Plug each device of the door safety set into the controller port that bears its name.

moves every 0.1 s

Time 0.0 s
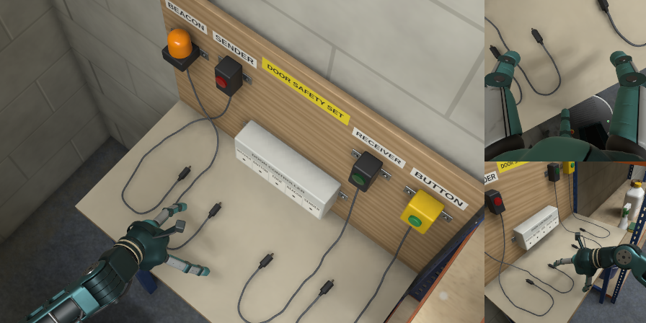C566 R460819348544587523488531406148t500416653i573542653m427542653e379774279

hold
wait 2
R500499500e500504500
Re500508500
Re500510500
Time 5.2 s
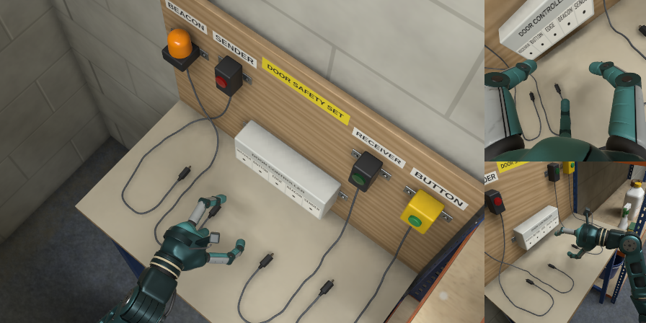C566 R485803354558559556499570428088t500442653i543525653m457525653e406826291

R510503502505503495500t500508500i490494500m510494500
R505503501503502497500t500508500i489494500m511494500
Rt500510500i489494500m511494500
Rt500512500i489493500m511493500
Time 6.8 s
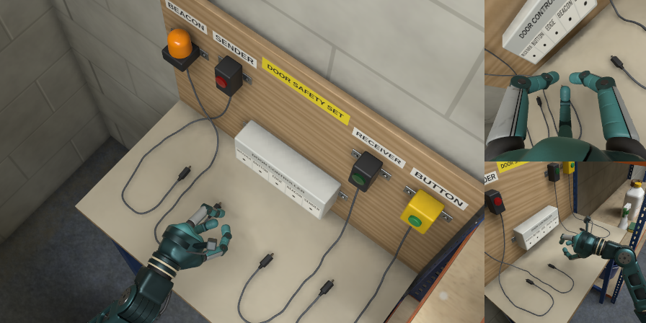C566 R482808358559553561491579439020t500479652i515509651m485509651e396828289

R479522514511503511500
R483524515510503511500
R487525514509503511500
R492522512507503510500
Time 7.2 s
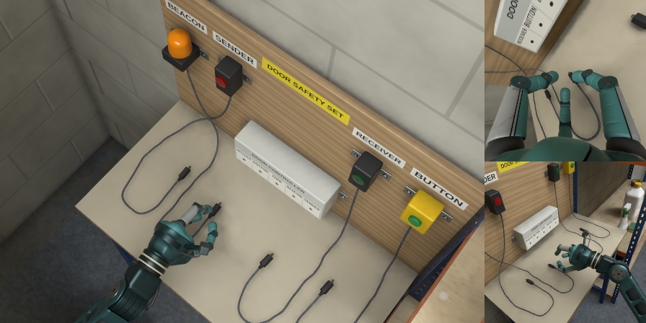C566 R475818364553553566476584452027t500478652i519511652m481511652e388829285

R497519509505502508500
R499513506503502505500
R500508503
hold
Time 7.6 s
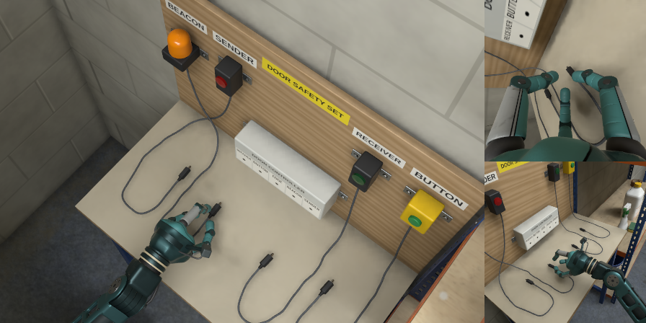C566 R474824366551554567468584457027t500478652i519511652m481511652e387829285

hold
hold
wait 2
R505505506
R509510512
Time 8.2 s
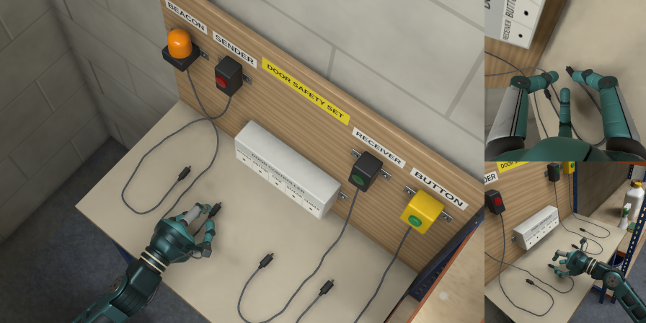C566 R474824367551554567468584457027t500478652i519511652m481511652e388829285

R511514514501500501500
R509514512
R506512508
R503509505t500502500i498499500m502499500
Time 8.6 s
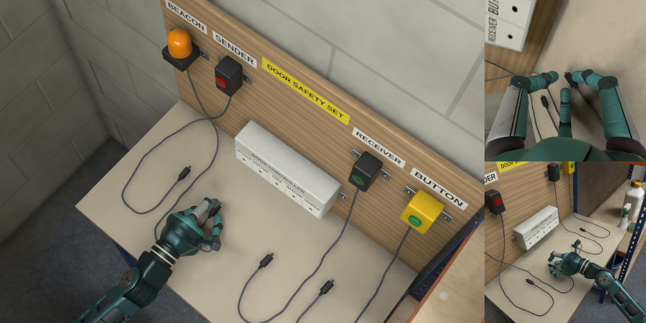C566 R478830372551554567467584458027t500478652i519511652m481511652e391829288

R501507502t500503499i496498499m504498499
R500505501t500510496i487492494m513492494
R500504500t500504500i497498500m503498500
R500503500i502501502m498501502
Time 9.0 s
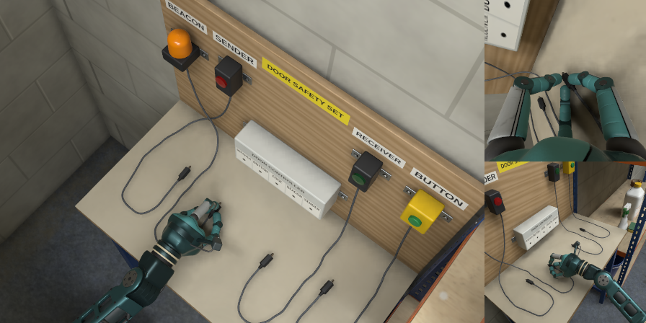C566 R478832373551554568467584458012t500486650i512507650m488507650e391829288

R500503500t500500502i505503502m495503502
Rt500506497i491495495m509495495
Rt500516490i477487485m523487485
Rt500517489i475485482m526485482
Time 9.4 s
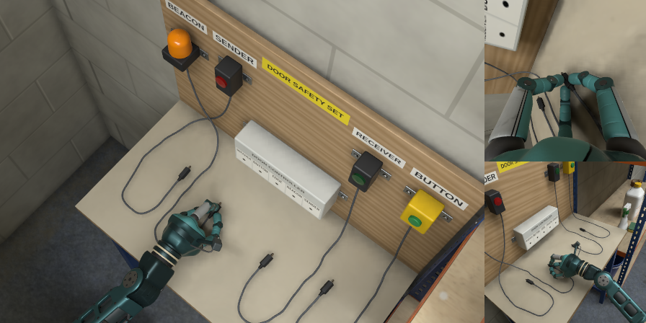C566 R478832373551554568467584458008t500492648i512507650m487507650e391829288

Rt500514491i473484479m528484479
Rt500509495i470483476m530483476
Rt500506496i470483475m530483475
hold
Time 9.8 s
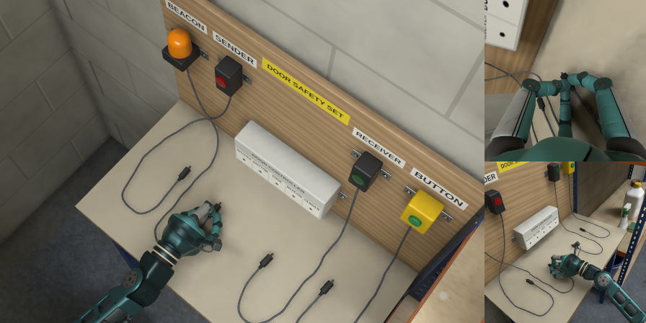C566 R478832373551554568467584458001t500501643i511506650m489507650e391829288

hold
R500489499501499498500
R499477497502498496500
R500466496503498495500t500505497
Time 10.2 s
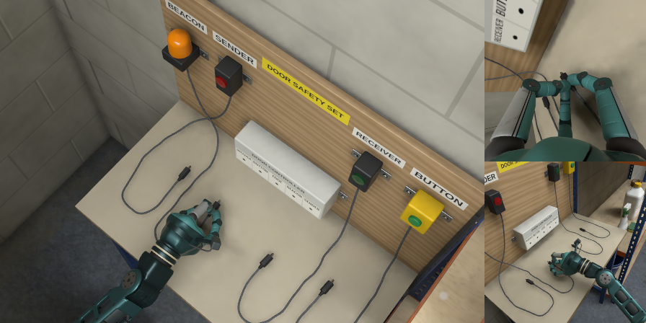C566 R478827372551551569471586459001t500501642i511506650m489506650e391829288

R502462495503499494500
R509456493503500494500
R518455491502501494500i470484475
R532462487501502496500t500504497i470484475m530484475
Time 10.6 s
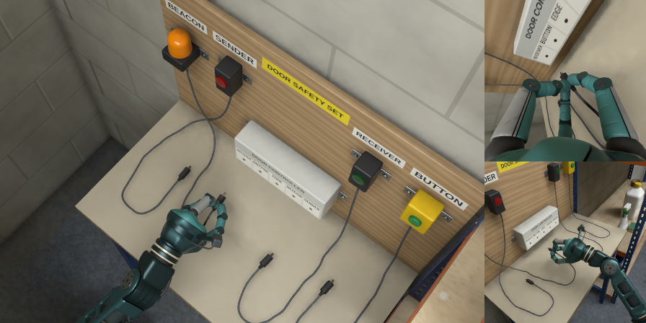C566 R483809369555544571478590462001t500501643i511506650m489506650e395828290

R544473484499504499500i470484475m530484475
R551484484497505502500i470484475m530484475
R552492486495505505500i470484475m530484475
R548500492495504507500i470484475m530484475
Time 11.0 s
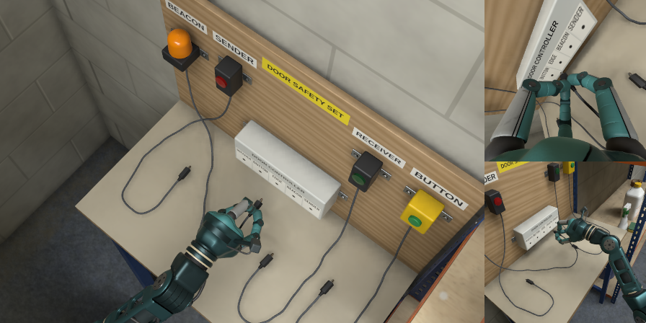C566 R503803363558550565472587459001t500501642i511506650m489506650e411824295

R540506498495503508500i470484475m530484475
R530511504495501509500i470484475m530484475
R522512507495500508500t500504498i470484475m530485475
R513509506497499506500i469484475m530485475
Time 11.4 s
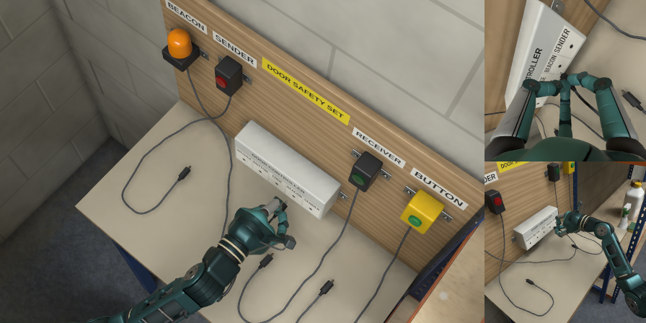C566 R515808364552560561462580454001t500501643i511506650m489506650e423818299

R506506504498500503500i469484475m531485475
R502502501499500501500i469484475m531485475
R500500501i469485475m531485475
Ri469485475m531485475
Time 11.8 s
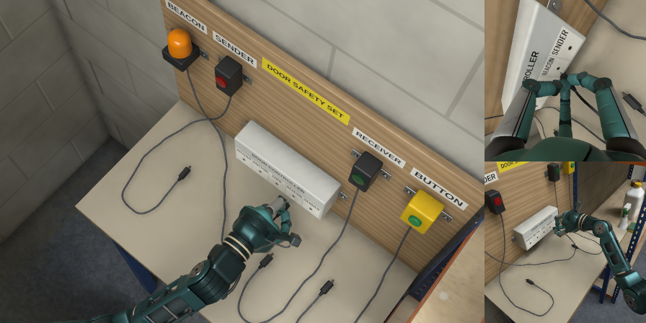C566 R516809365550562561460579453001t500501643i511506650m489506650e425817300

Ri469485475m531485475
Ri469485475m531485475
Ri469485475m531485475
Ri469485475m531485475
Ri469485475m531485475
Ri469485475m531485475
R502501502499500501500i469485475m531485475
R504501505i469485475m531486475
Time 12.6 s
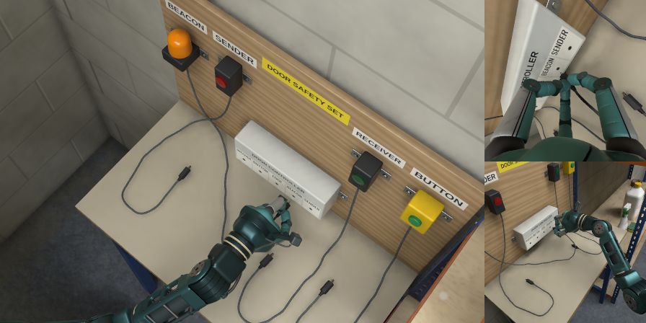C566 R516809365550562560460578452001t500501643i511506650m489506650e426817300

R504501506i469485475m531486475
R504501505t500503498i469485475m531486475
R504500504i469485474m531486475
R504499504i469485474m532486475
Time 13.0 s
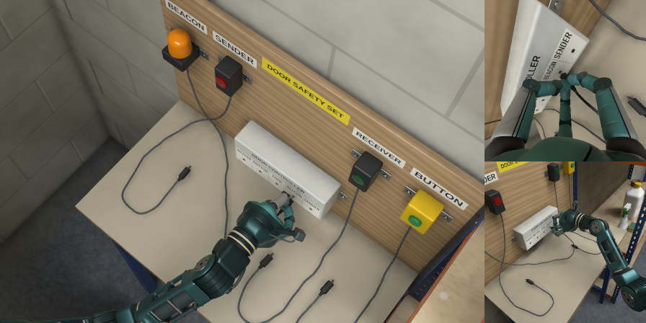C566 R518809367550563560460578452001t500501643i511506650m489506650e427816301

R504499505i469485474m532486475
R504499505i468486474m532486475
R504499506i468486474m532486474
R505499507i468486474m532486474
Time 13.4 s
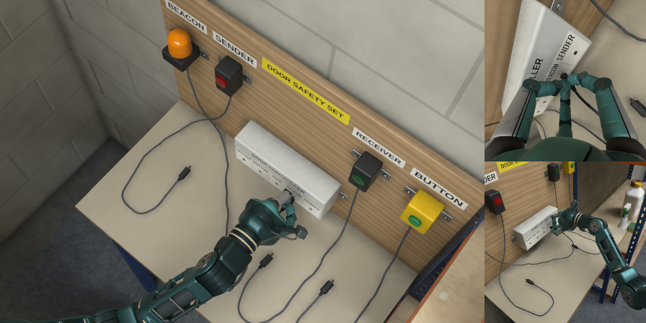C566 R519809368550563560459578452001t500501643i511506650m489506650e428815302

R506500508i468486474m532486474
R506500509i468486474m532486475
Rt500502499i468486474m532486474
Rt500506496i471483477m529483477
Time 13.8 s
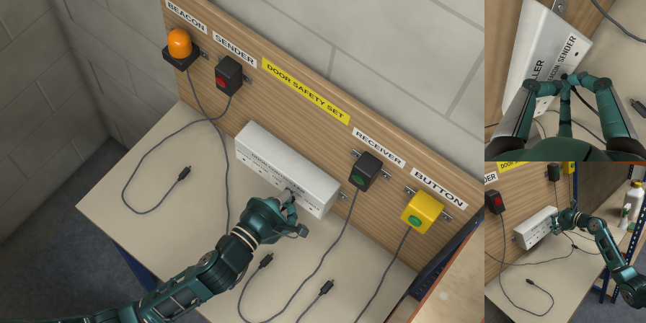C566 R519809369550563559459577452001t500501643i511506650m489507650e429814303

hold
Rm529483476
R505500507i471483476
hold
R506500509
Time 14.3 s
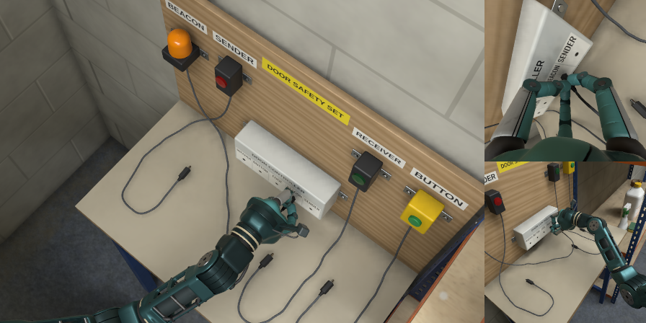C566 R519809369549564559459577451002t500502642i511506650m489507650e429814303

R507500510
hold
R506498508
hold
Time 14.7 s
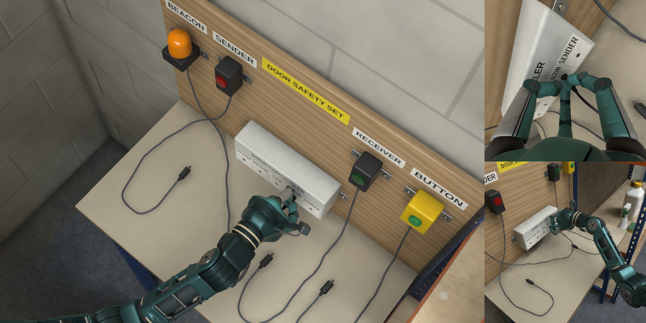C566 R520809370549564559459577451002t500502642i511506650m489507650e430814303

hold
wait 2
R504498506
R502498504
R500499501
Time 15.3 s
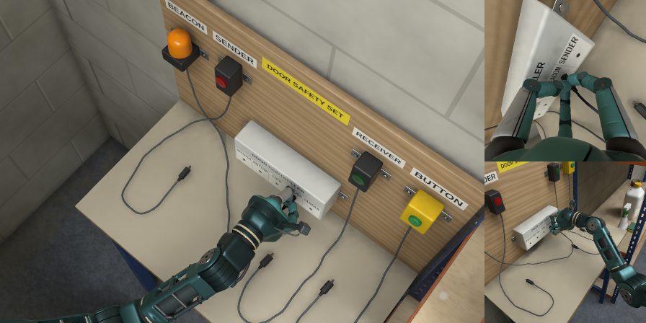C566 R520809370549564559459577451002t500502642i511506650m489507650e430814303

R499499499
R498499499
hold
Rt500505496
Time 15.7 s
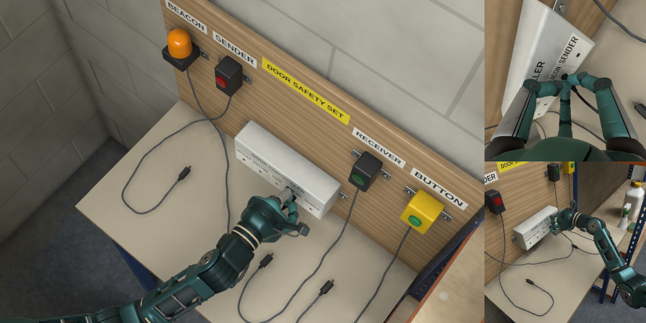C566 R520809370550563560460578452002t500502642i511506650m489506650e429814303

hold
Rt500504497i477487483m523487483
Rt500501499i492495495m508495495
Rt500499500i501500500m499500500
Rt500499500m499501500
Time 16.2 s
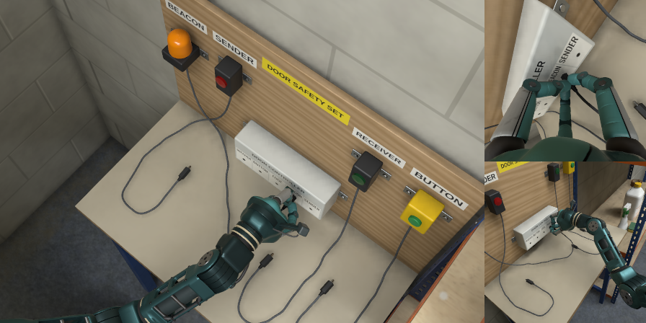C566 R520809370550562560460578452002t500501642i512507650m488507650e429814303

Rt500498500i501501500m498501500
Rt500497501i501501500m498501500
hold
Rt500499500i501501500
R499499499t500499500i502501500m499501500
R496496495501500498500t500499500i502501500
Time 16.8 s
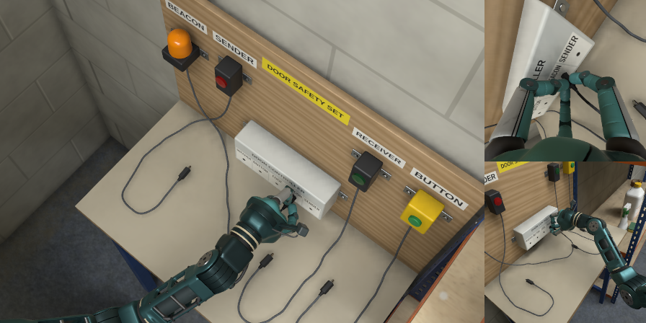C566 R519809369550562560460578452007t500498643i515508651m485508650e429815303

R491491489502500495500i502501499m500500499
R486484482504500492500t500493504i501501501m499501501
R481481476504500491500t500488507i502501502m498501502
R477487466504502491500t500486507i502501502m497502502
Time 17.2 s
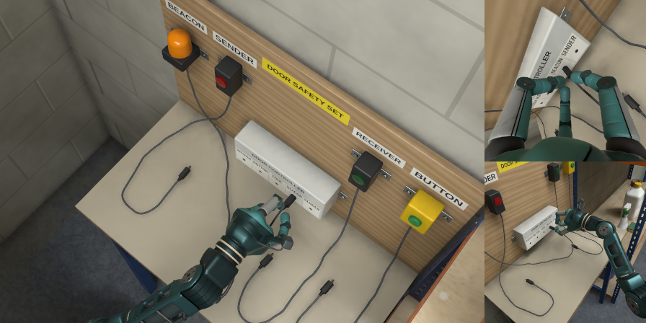C566 R513802361557554563469584456017t500488648i517510652m484509651e423819298

R474498458503503492500t500489505i502501501
R474510454503504495500t500493503m498501501
R476519455502504498500
R482531462501504502500
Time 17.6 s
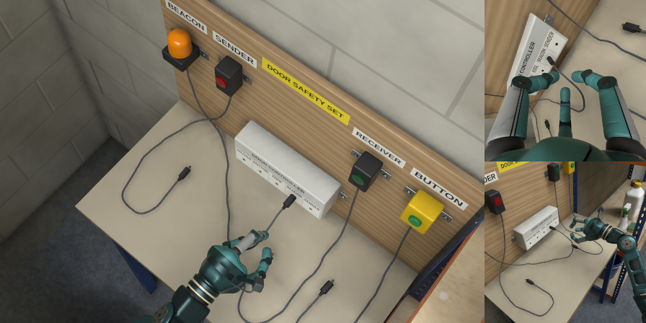C566 R503807343563548561472588461025t500480652i518511652m482510652e407826289

R488539472500502506500t500499500
R495540484500501507500t500499500
R500534493500500507500
R502523498500500505500
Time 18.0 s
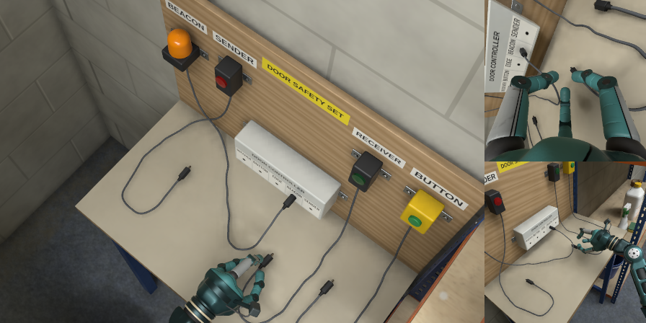C566 R501822337559553560463585461026t500479652i518511652m482510653e399828286

R501512500
R500504500
hold
hold
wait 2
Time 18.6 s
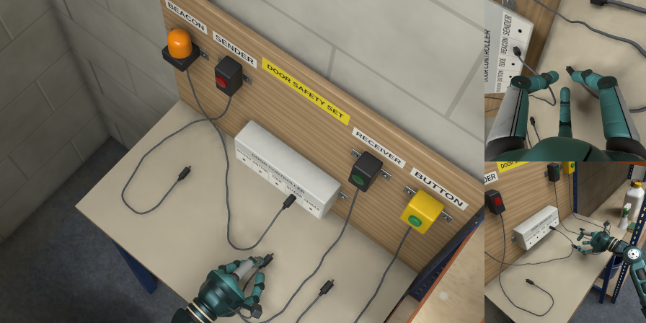C566 R501824337559554560462584461026t500479652i518511652m482510653e399828286

R505506506
R510511511500499500500
R512514513
R511514511
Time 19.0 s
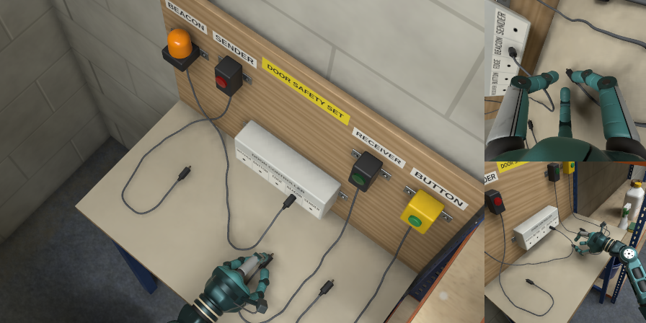C566 R504827341558554561463584461026t500479652i518511652m482510653e401827287

R507513508
R504510504t500502500i498499500m502499500
R502507501t500503499i496498498m505497498
R500505500t500511496i487492494m514492493
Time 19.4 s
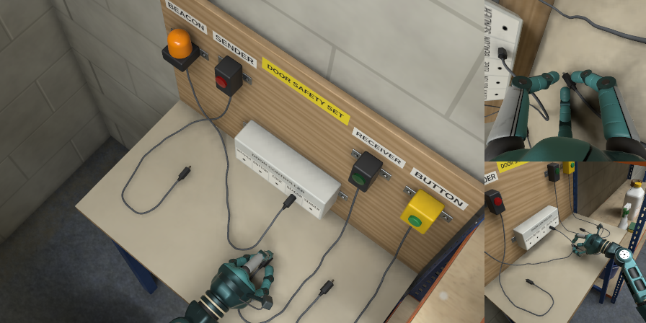C566 R507832343558554561463584461022t500480652i517510652m484509652e403827287

R500504500t500504500i497498500m503498500
R500503500i504502502m497502502
R500503500t500499501i499499500m501499500
Rt500511494i485491491m515491491
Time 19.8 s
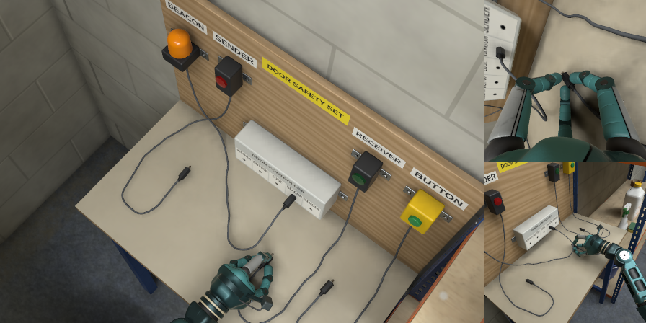C566 R506832343558554561463584461016t500485652i515509652m486508651e403827287

Rt500521487i472484480m527484480
Rt500519488i471483478m528484478
Rt500509494i473484479m526485479
Rt500506496i470483475m530483475
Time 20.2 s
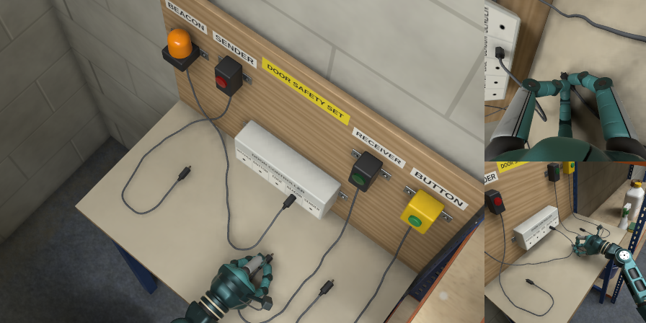C566 R506832343558554561463584461001t500500643i512507650m489506650e403827287

hold
hold
R499490500499501498500i470483476
R498477499498501496500i470483476
R498466499498502494500t500506496i471484477m529483476
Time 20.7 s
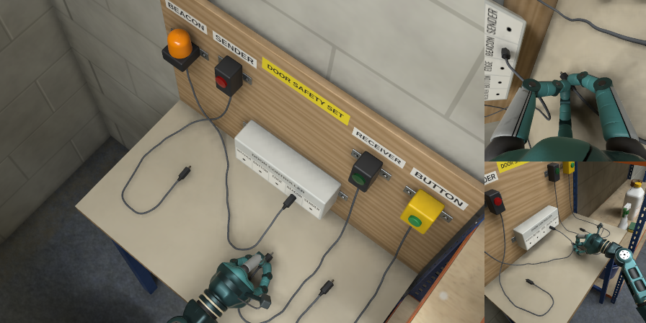C566 R506828343560553560465585460001t500501642i511506650m489506650e402827287

R498461499498502493500
R497454502498502491500
R495451507498502491500
R488459522498500494500
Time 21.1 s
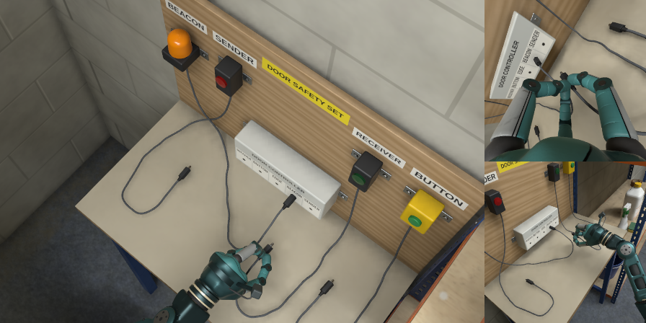C566 R505811343568547556473587459001t500501642i511507650m489506650e404827288

R480471537498497498500
R474484547498495501500
R473492549498494502500
R474499551498495504500
